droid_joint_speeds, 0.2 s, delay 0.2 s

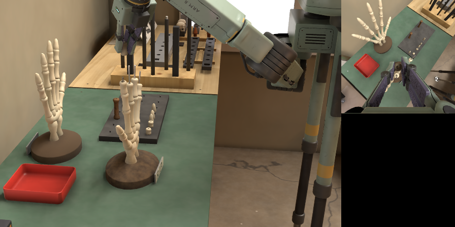R joints -82 110 58 66 54 108 43, 657 296 1156, 31 -41 -86, -76 -65 4, 16. Torso joints 589. Base. Camera 386 1456 1491, 12 -91 -40, -99 -14 1

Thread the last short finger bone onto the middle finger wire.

[0.00, 0.00, 0.00, 0.00, 0.00, 0.00, 0.00, 0.93, 0.000, 0.000, 0.000, 0.00]
